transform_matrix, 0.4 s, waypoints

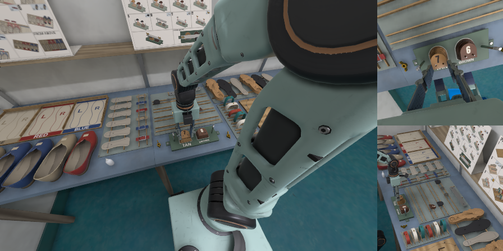R 337 43 70, 0 0 -100, 1 -100 0, 44. Base. Camera -6 116 552, 62 -16 -77, -25 -97 0
matrix: 1.000 0.007 -0.001 0.337 0.007 -1.000 0.005 0.043 -0.001 -0.005 -1.000 0.070; gripper: 0.044
base: 0.000 0.000 0.000

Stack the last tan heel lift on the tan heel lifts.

matrix: 1.000 0.006 -0.001 0.338 0.006 -1.000 0.003 0.043 -0.001 -0.003 -1.000 0.061; gripper: 0.033
